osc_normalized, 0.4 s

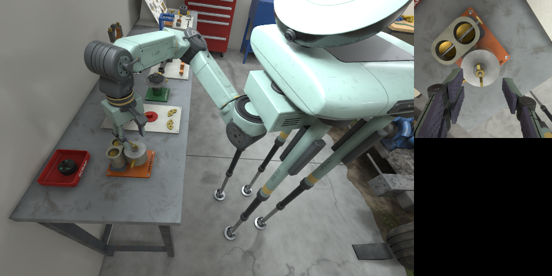R 608 -16 1038, 0 0 -100, -82 -58 1, 52. Base. Camera 529 386 1500, -24 -60 -77, -96 25 11

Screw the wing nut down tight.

[-0.316, 0.076, 0.286, 0.006, 0.006, 0.002, -0.83, 0.000, 0.000, 0.000]
